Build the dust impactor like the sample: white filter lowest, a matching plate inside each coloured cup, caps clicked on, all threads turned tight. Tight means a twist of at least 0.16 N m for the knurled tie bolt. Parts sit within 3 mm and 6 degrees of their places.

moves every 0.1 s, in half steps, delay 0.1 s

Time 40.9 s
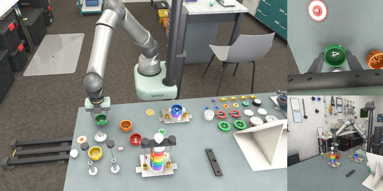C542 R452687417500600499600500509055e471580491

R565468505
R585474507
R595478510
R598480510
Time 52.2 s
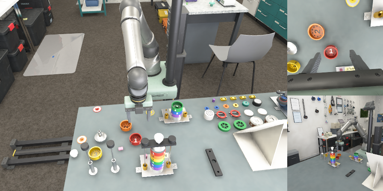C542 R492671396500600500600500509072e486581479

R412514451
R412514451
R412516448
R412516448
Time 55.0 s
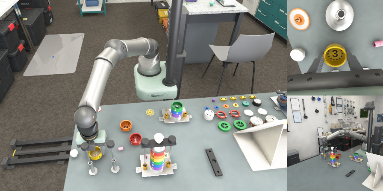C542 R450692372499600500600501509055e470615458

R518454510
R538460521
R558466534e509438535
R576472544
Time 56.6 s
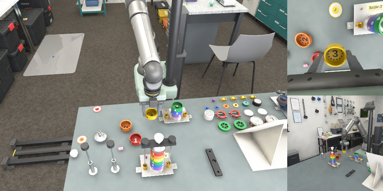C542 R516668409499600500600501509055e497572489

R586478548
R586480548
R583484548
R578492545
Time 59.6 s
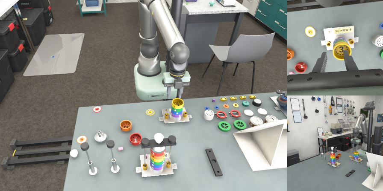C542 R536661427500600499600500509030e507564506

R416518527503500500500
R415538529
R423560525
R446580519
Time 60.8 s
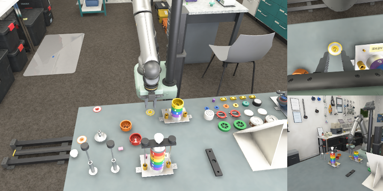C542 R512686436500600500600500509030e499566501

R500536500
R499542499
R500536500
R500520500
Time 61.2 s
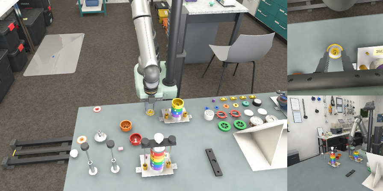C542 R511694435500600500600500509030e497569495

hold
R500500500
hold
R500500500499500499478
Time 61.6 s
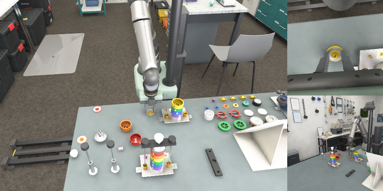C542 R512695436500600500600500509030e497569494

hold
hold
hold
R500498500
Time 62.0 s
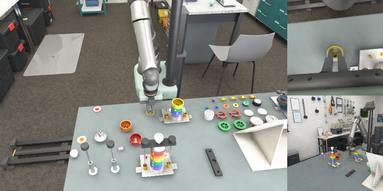C542 R511695436500600500600500509011e497569494

R500488500500500500497
R500474500500500500497
R503458500500500500504
R504442498
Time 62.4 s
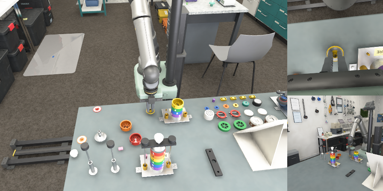C542 R512690435500600499600500509011e498567499

R511426497
R522414493
R538414488
R553420483
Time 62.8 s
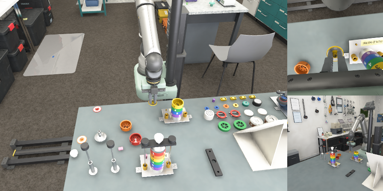C542 R517672434500600499600500509011e504563509

R567436479
R574452475501500501500
R571470475
R564484480
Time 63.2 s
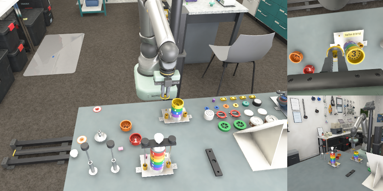C542 R532660429499600500600500509011e507563507

R556496483
R550504483
R535516488
R519526493
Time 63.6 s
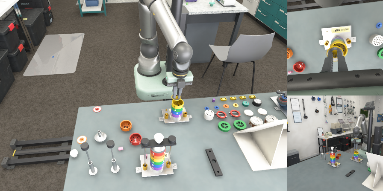C542 R543661425499600500600500509011e507566500

R508518497
hold
R499500501
hold
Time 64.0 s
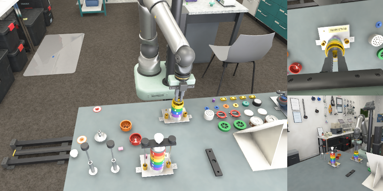C542 R544664425500600500600500509011e507566498

R500502500
R500516500
R497532500
R499536499
R500532500
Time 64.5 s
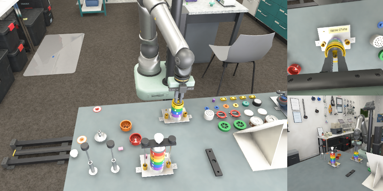C542 R544668425500600500600500509011e507568495

R500520500
hold
hold
R500500500500500500510
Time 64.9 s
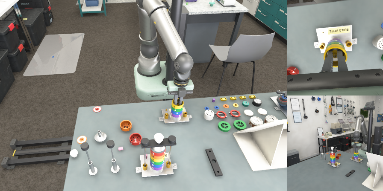C542 R544672425500600500600500509011e506568494

R500500500500500500506
hold
hold
R500488500
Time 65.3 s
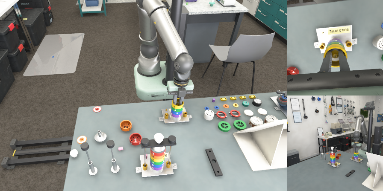C542 R544672425500600500600500509017e506568494

R500466500
R496450499
R487448496
R467460492501500499540
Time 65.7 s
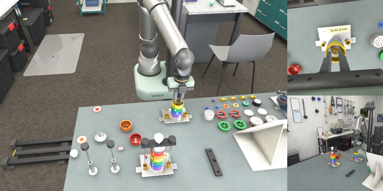C542 R543664425500600500600500509017e507566499

R440478486500500500540
R421496480500500500540
R411514479500500500515
R407528478
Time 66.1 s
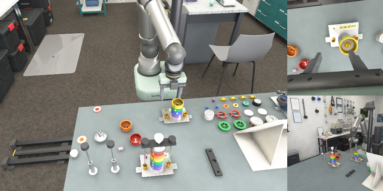C542 R529660421500600500600500509072e503566500

R410534478
R410536478
R410538478
R410538478
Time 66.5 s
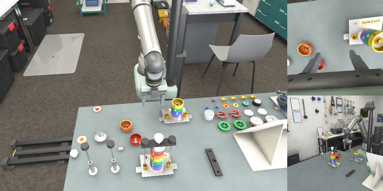C542 R508667417500600501600500509072e495569496

R411536479
R413538481
R421544480
R437544484
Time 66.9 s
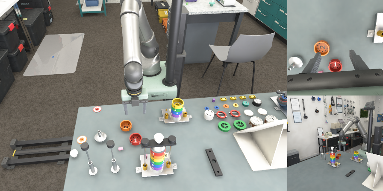C542 R488676412500600501600500509072e485574490

R461540492
R483526495
R494512497
hold
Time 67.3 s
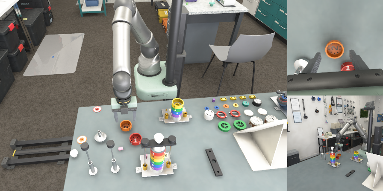C542 R481684410500600501600500509072e482577487

hold
R501520501
R501540501
R501544499
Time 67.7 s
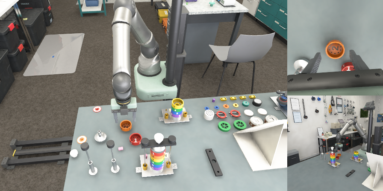C542 R481687410500600500600500509072e481579485

R500538500
R499524501
R500508500497500500500
hold
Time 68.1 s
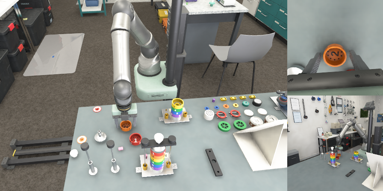C542 R481694410500600500600500509072e480581483

hold
R500500500500500500460
R500498500500500500460
R500498500500500500460
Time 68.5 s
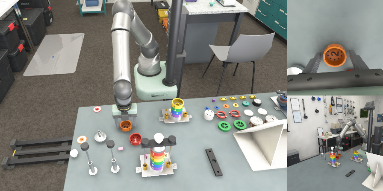C542 R481694410500600499600500509056e480581483

R500500500500500500490
R500498500500500500490
R500480500500500500490
R503458500
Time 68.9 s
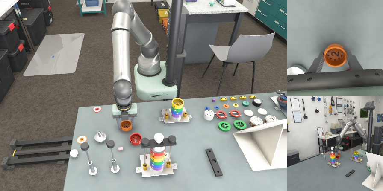C542 R481692410500600499600500509054e481580484

R516450503
R533450508
R559452515
R577452518
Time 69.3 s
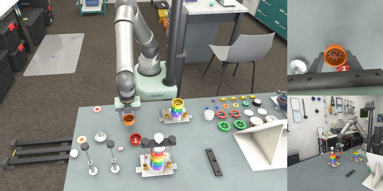C542 R489681412500600499600500509054e486574490

R586452521
R589452521
R588454522
R586454521
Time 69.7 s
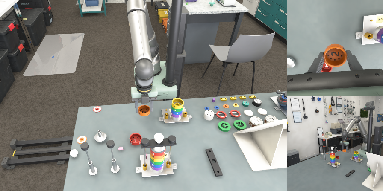C542 R508670417500600499600500509054e496569496

R586454521
R589456521
R589458521
R589462521
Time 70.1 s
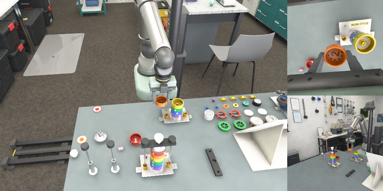C542 R528660421500600499600500509054e504565501

R580478518
R569498516
R544516510
R522526506
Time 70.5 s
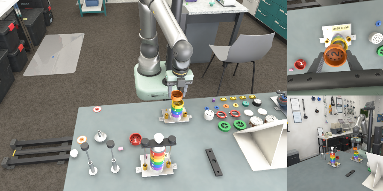C542 R543659425500600499600501509054e508565501

R507520501
hold
R500500500
hold
R500502500
R500510500
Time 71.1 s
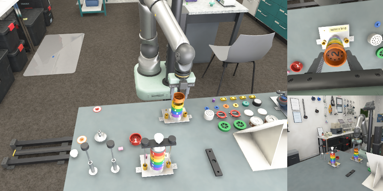C542 R544661425500600499600500509054e508566500

R500520500
R500522500
R500518500
R500510500
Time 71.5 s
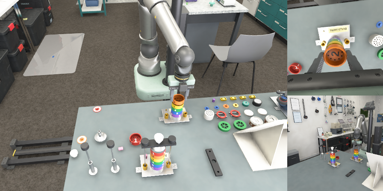C542 R544665425500600499600500509054e507567498

hold
hold
R500502500500500500513
hold
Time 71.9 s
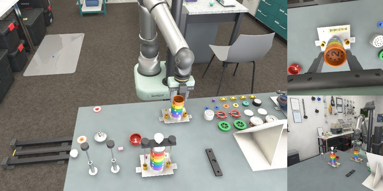C542 R544666425500600499600500509057e507567497

R500500500
hold
R500486500
R500466500
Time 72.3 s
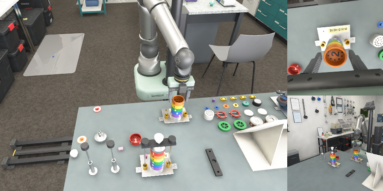C542 R544665425500600499600500509067e507566498

R493454499
R478454494
R454468485500500500463
R424488477
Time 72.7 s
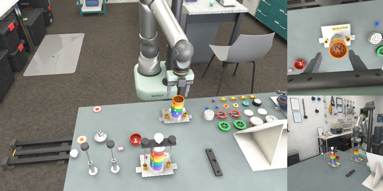C542 R539656424500600499600500509053e507565502

R406504472
R401514470
R401520470
R399522471
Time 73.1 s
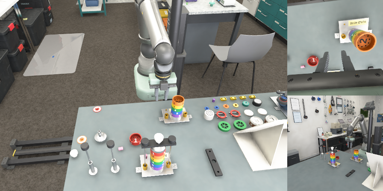C542 R517658417500600499600500509030e500566500

R401520473
R402520471500500500500
R402522471
R399522471
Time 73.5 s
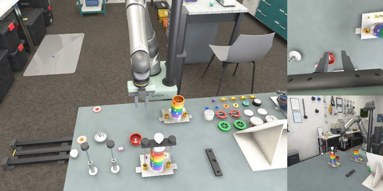C542 R495663411500600500600500509030e491570495

R402520471
R402520471
R402520471
R401522473
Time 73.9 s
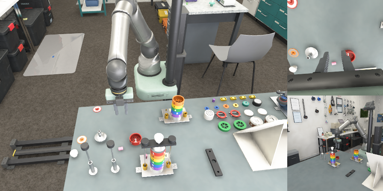C542 R472668404500600500600500509030e481577489

R401522473
R401520470
R402522471
R402526471
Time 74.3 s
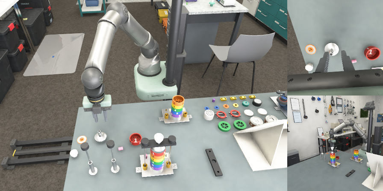C542 R450672398501600500600499509030e471586482

R408536474
R417548476
R438552482
R467548489
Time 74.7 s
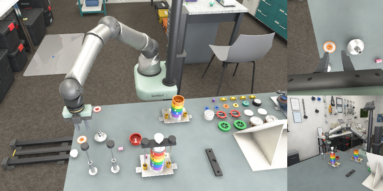C542 R432682393501600500600499509030e462599475

R486532495
R496512499
R500502500501500501500
hold
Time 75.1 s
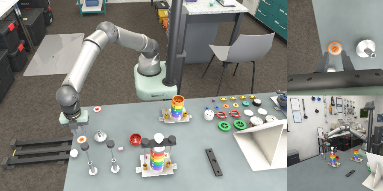C542 R430686392500600500600500509030e461602474

hold
R501518501
R500536500
R500542500
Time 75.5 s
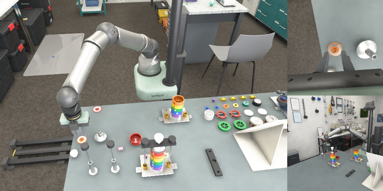C542 R430691392500600500600500509030e460603473

R501536499
R501522499
hold
hold
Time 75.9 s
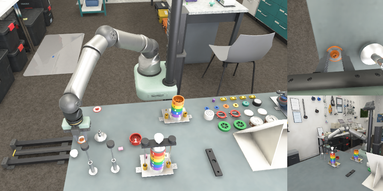C542 R430696392500600500600500509030e459605472

hold
R500500500499500499478
hold
R500500500500500500500
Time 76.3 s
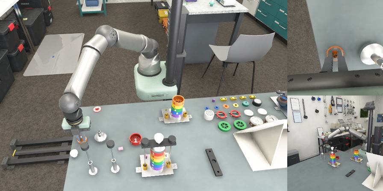C542 R430696392500600500600500509011e459605472

R500500500
R500498500500500500497
R500488500500500500504
R500474500
R506454503
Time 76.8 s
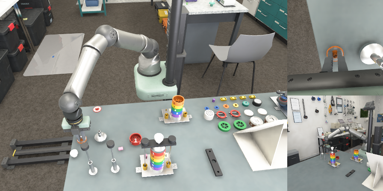C542 R430694392500600500600500509011e460604473

R514438505
R537426509
R560426517
R579434523
